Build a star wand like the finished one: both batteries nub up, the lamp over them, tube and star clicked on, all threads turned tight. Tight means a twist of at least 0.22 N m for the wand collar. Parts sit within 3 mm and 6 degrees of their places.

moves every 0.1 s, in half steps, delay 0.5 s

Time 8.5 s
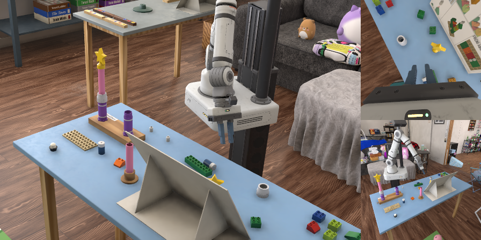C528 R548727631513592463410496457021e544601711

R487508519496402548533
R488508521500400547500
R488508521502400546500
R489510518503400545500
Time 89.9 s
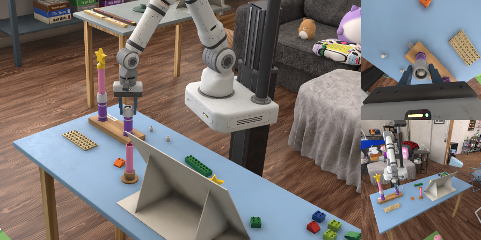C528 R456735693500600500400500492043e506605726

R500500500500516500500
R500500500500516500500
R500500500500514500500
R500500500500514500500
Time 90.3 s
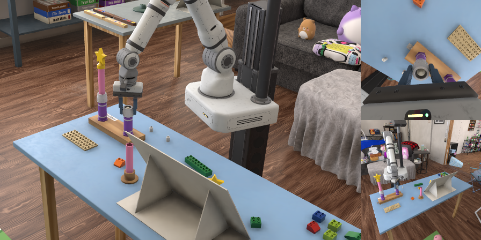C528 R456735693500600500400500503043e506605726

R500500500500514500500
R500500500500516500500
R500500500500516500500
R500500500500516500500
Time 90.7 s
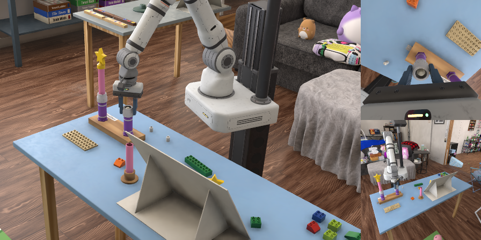C528 R456735693500600500401500513043e506605726

R500500500500514500500
R500500500500512500500
R500500500500498500500
hold
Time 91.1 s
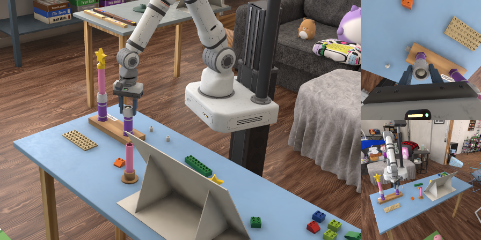C528 R456735693500600500403500522043e506605726

hold
hold
hold
R500500500500500500517
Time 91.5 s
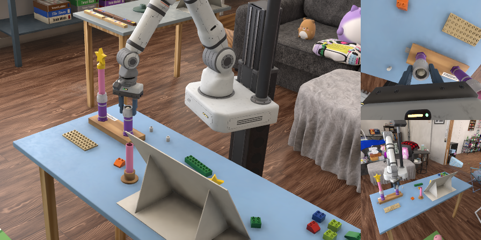C528 R456735693500600500405500531043e506605726

hold
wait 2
R500498500
R500488500
R500478500
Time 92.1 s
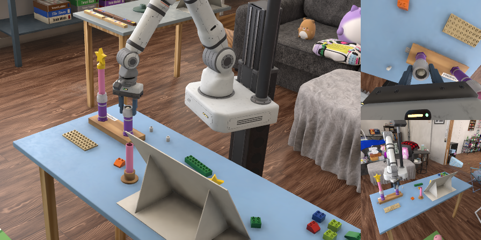C528 R456735693500600500404500528043e506605726

R501464502
R502454499500500500495
R504444482497500502500
R506440461494500505500
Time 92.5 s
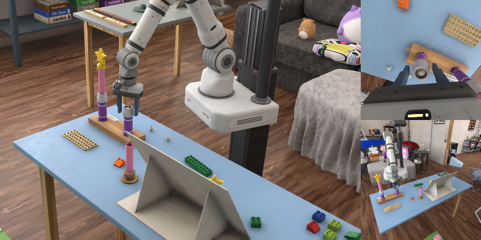C528 R456735693500600500404500528060e506604726

R511446434490500507500
R513456413487498509500
R517468395484498509500
R517474385482500509500
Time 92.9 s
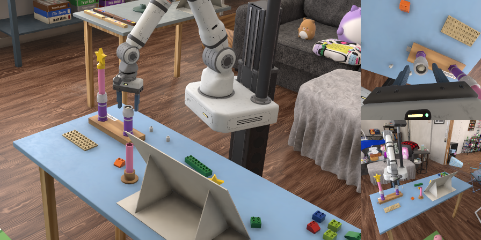C528 R456727693500600500404500528060e511601729

R519480381478502507500
R520484379475502506500
R521490380476502505500
R521496383478502504500
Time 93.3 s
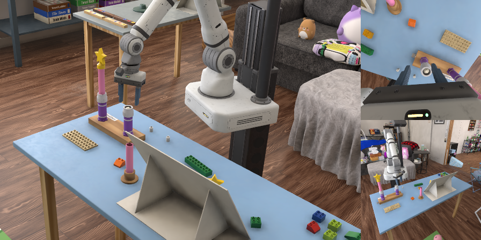C528 R459717679494600492404497528055e518599728

R519506391480502503500
R517514405481502501500
R515528429487500499500
R510538453489500498500
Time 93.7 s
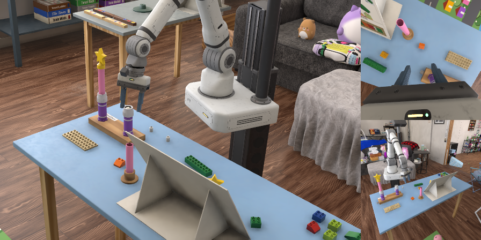C528 R462714658490597480404496529055e519600723

R503540478
R501532492
R502520499
R500512500
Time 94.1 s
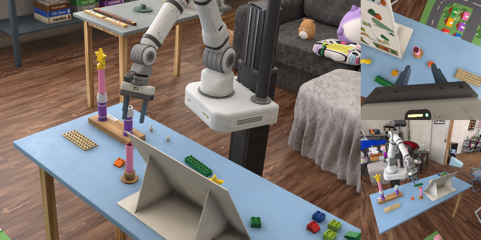C528 R466715634487593466405498531055e518605713

hold
hold
hold
R498506497
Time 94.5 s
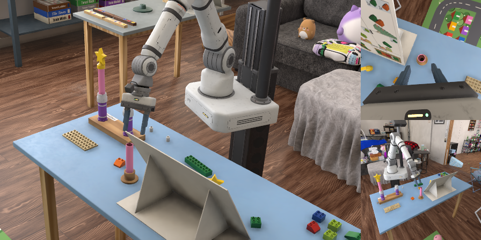C528 R467721629488592463405500531055e516607709

R494514489
R491524484
R490532483
R490538480
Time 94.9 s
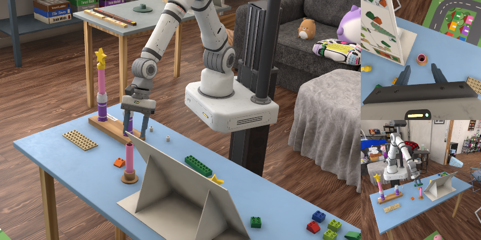C528 R467723629488592463405500531055e515608708

R492544479
R493546480
R493540483
R496532488
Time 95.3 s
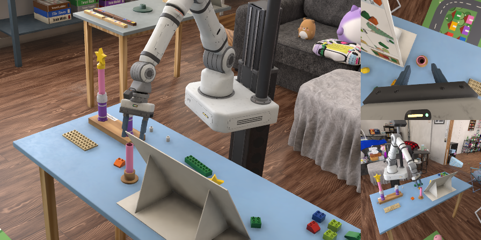C528 R466727627488592463405500531055e513611705

R498524491500500500462
R498514494
R499508496
hold
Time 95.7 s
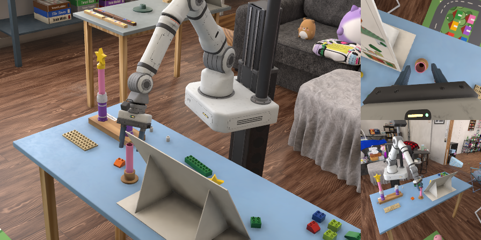C528 R464735623488592463405500531055e510615700

hold
hold
hold
hold
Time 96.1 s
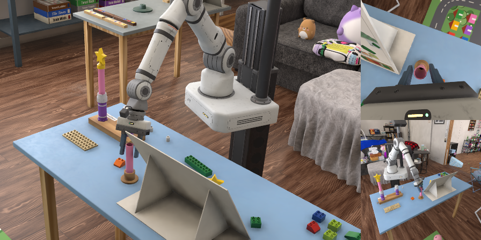C528 R463740621488592463405500531034e507619696

R500490500
R500478500
R498462501
R500452503
R501438512500502500500
R499428523500504500500
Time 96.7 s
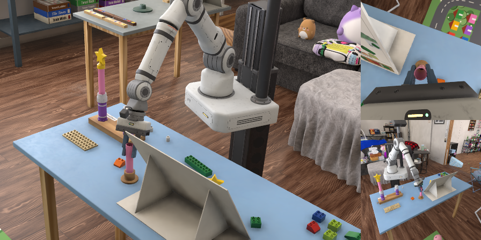C528 R464740621488592463405500531025e507619696

R500428547500506500500
R498432568500508500500
R498438586500512500500
R497440597502514499500
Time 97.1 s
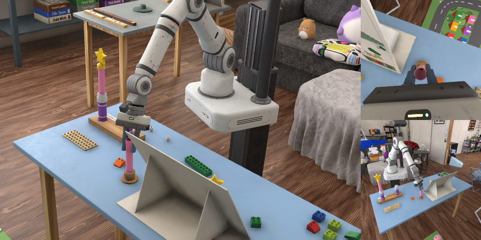C528 R463734621488592463405500531025e509616699

R496446602503514500500
R497448607503516500500
R498450608500518500500
R498452608500520500500
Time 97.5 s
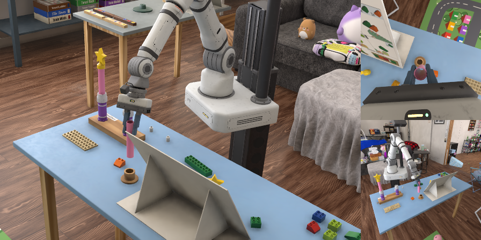C528 R463718632486592463407500536025e516605714

R496456610500520500500
R495458611503520500500
R496462612503522500500
R498466608502524499500
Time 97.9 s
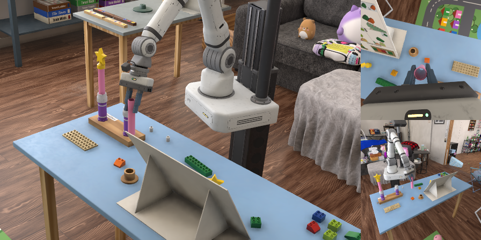C528 R463708650483592465410500544025e523598726

R496476600500524500500
R495486588500520500500
R497508567503516500500
R498524544503512500500
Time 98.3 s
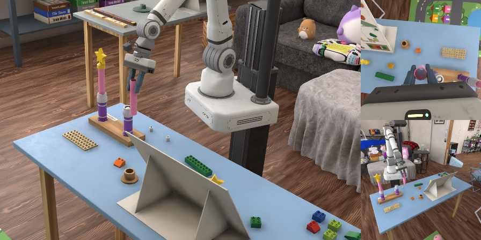C528 R462699672478592467417500556025e534593741

R497532520
R498528507
R500518500
R500510500
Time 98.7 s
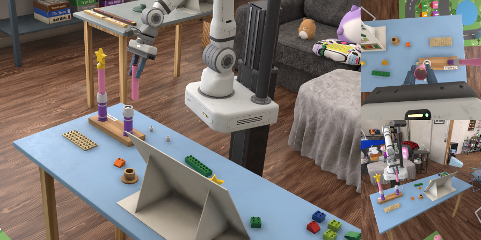C528 R462694692473592470427501568025e545592751

R499504498
hold
hold
hold
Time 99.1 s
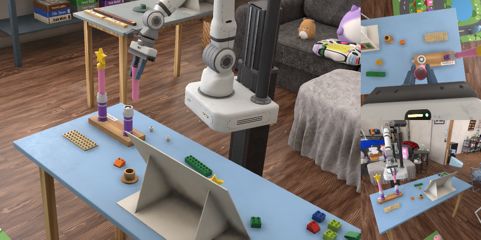C528 R461699698472592473431500572025e544592751

hold
R496500495
R490502490
R485504486
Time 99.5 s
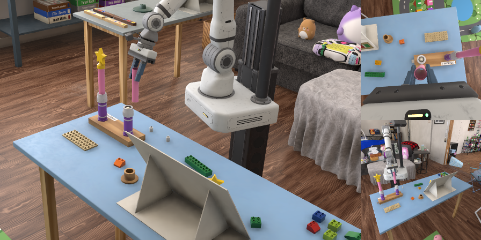C528 R461700698472592473431500572025e544592751

R483506483
R481506481
R480506483
R482506486
R486506488
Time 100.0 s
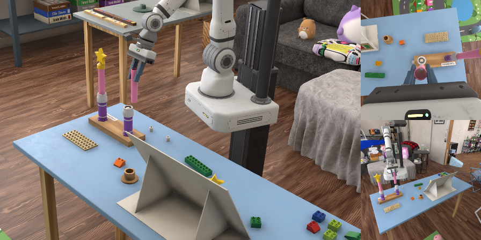C528 R460701696472592473431500572025e541592749

R494506492
R498506497
hold
hold
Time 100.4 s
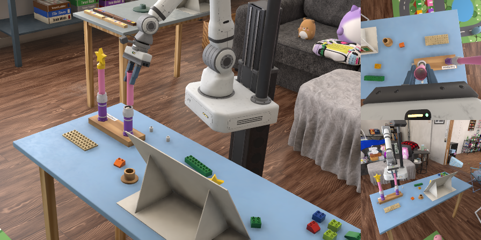C528 R456702693472592473431500572025e538592747

hold
hold
R500504500
R500508500
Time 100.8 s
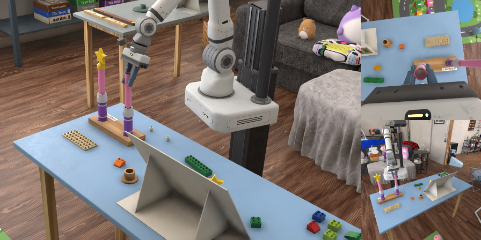C528 R455703692472592473431500572025e535593745

R500512500
R500510500
R500510500
R500508500
R500508500
R500508500
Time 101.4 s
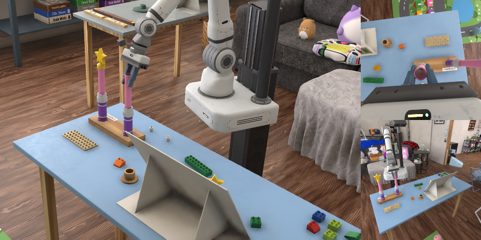C528 R455704692472592473431500572025e534593745

R500510500
R500510500
R500510500
R500514500
